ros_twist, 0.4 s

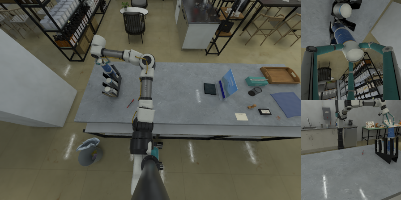R 444 -814 1350, 37 -33 -87, 90 -10 42, 52, tips 0 -31 198, 29 16 199, -29 17 199. Base. Head -89 63. Camera -26 -77 2037, 1 -45 -89, -100 -2 0

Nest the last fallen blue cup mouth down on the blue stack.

twist: {linear: {x: 0.000, y: -0.035, z: -0.132}, angular: {x: 0.00, y: 0.00, z: 0.00}}
gripper: {position: 0.037}
thumb: {thumb_x: 0.000, thumb_y: 0.000, thumb_z: 0.000}
index: {index_x: 0.000, index_y: 0.000, index_z: 0.000}
middle: {middle_x: 0.000, middle_y: 0.000, middle_z: 0.000}
cmd_vel: {linear: {x: 0.000, y: 0.000}, angular: {z: 0.000}}
head: {pan: 0.00, tilt: 0.00}
